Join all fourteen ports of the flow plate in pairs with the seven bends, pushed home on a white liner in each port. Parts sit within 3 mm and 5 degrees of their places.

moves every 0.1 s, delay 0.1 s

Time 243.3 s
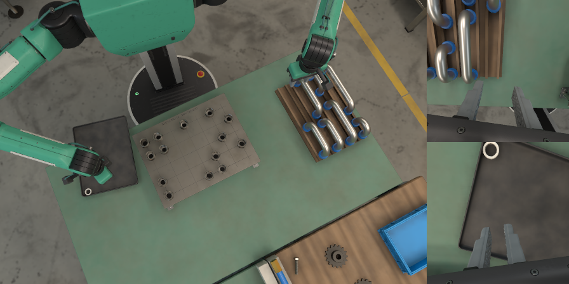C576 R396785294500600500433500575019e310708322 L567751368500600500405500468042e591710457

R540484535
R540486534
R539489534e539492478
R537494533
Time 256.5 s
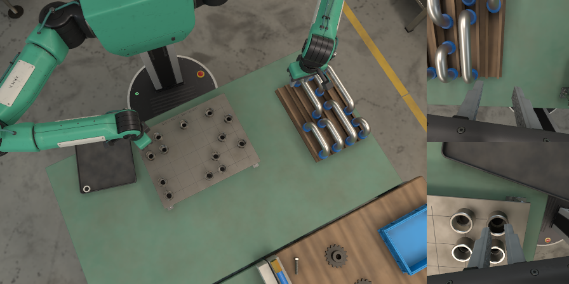C576 R427778321500600501433499575019e338704306 L567751368500600500405500468042e591710457

R498500500
hold
hold
hold
R493499497499500500516
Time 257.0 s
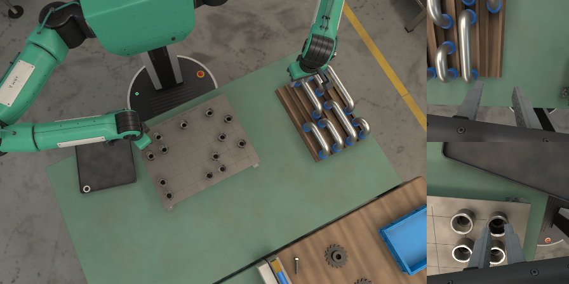C576 R427778320500600501433499575019e337704306 L567751368500600500405500468042e591710457

R485499491
R475500484
R465503477
R460506473e464503520
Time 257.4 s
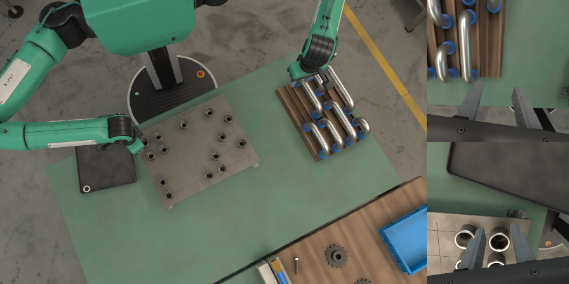C576 R420778315500600500433500575035e331705309 L567751368500600500405500468042e591710457

R459509472e465505521
R459511472500500500500e469505521
R459512472
R460511471500500500500
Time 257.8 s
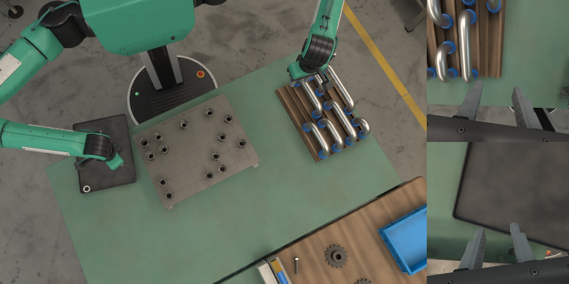C576 R402783302500600500433500575035e315707318 L567751368500600500405500468042e591709457

R459511472
R459510472
R460510472
R462510473
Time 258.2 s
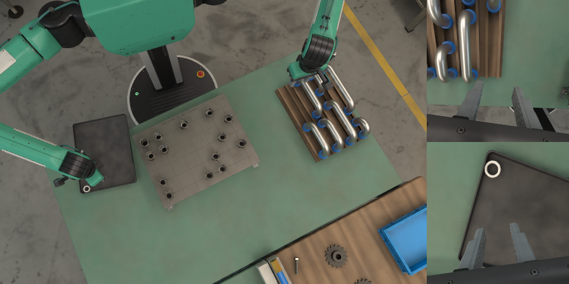C576 R384788289500600500433500575035e304710327 L567751368500600500405500468042e591709457

R464510475
R473507482
R483504489e498498502 Le499500498
R492501495
